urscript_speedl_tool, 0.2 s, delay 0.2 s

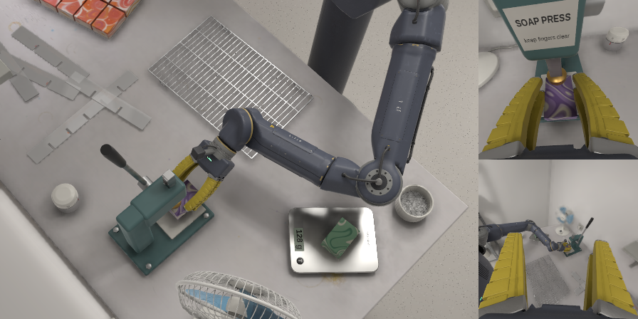R -44 840 1010, 21 28 -94, -97 -3 -23, 110. L -104 1410 505, -65 45 -61, -69 0 72, 53. Camera 1488, 3 92 40, 100 -3 0

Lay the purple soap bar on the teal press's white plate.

speedl(in_tool([0.000, 0.000, 0.000, 0.00, 0.00, 0.00]), a=5) # right
rq_move(0) # right
speedl(in_tool([-0.007, -0.002, 0.025, 0.01, 0.00, 0.00]), a=5) # left
rq_move(77) # left
